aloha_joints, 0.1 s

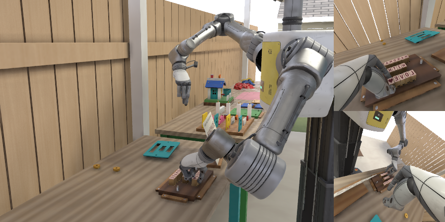R joints 104 95 -110 135 132 -46 -64, 413 -285 282, 0 0 -100, -15 99 0, 12, tips 15 30 134, 16 69 135, 7 47 80, -11 44 71. L joints 35 49 -91 131 -6 -56 98, 384 31 45, -13 -35 -93, -94 35 0, 9, tips 16 -33 134, 17 -69 136, 7 -48 68, -11 -46 60. Torso joints 840. Base. Camera 448 1145 543, 3 -98 -21, -100 -3 -1
[0.608, 0.851, -1.594, 2.278, -0.101, -0.973, 1.712, 0.09, 0.016, -0.033, 0.134, 0.017, -0.069, 0.136, 0.007, -0.048, 0.068, -0.011, -0.046, 0.060, 1.811, 1.664, -1.926, 2.357, 2.306, -0.811, -1.117, 0.12, 0.015, 0.030, 0.134, 0.016, 0.069, 0.135, 0.007, 0.047, 0.080, -0.011, 0.044, 0.071, 0.840, 0.000, 0.000, 0.000]

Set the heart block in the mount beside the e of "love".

[0.631, 0.863, -1.591, 2.320, -0.077, -1.002, 1.711, 0.14, 0.016, -0.029, 0.134, 0.017, -0.072, 0.136, 0.007, -0.048, 0.068, -0.011, -0.046, 0.061, 1.844, 1.758, -1.977, 2.376, 2.136, -0.684, -0.756, 0.12, 0.015, 0.031, 0.134, 0.016, 0.071, 0.136, 0.007, 0.048, 0.080, -0.011, 0.043, 0.070, 0.841, 0.000, 0.000, 0.000]
